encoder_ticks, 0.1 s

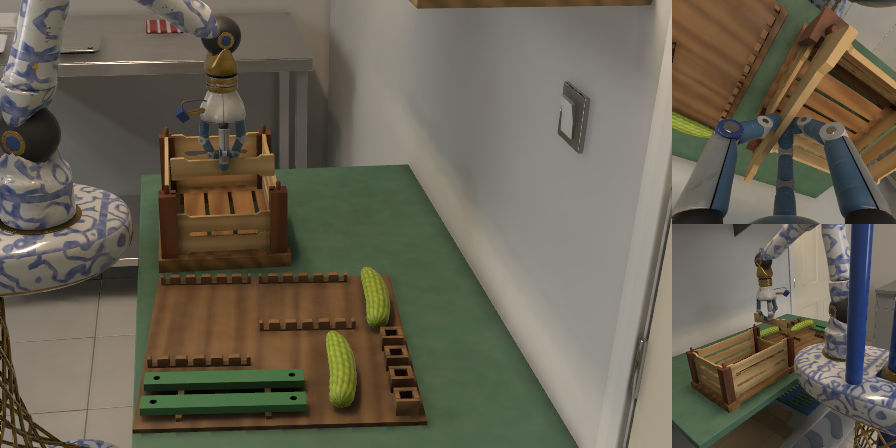R joints 25 8 34 120 -5 54 -78, 415 41 227, -1 0 -100, 0 100 0, 3, tips 0 -13 145, 5 6 143, -5 6 142. Torso joints 572. Base. Camera 345 -1760 956, 15 89 -43, 99 -15 2
2329,2142,2429,3408,1987,2662,1156,3,0,-13,145,5,6,143,-5,6,142,572,0,0,2048

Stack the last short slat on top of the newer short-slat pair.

2320,2154,2429,3417,1972,2648,1174,14,0,9,131,-16,-9,125,16,-9,125,572,0,0,2048
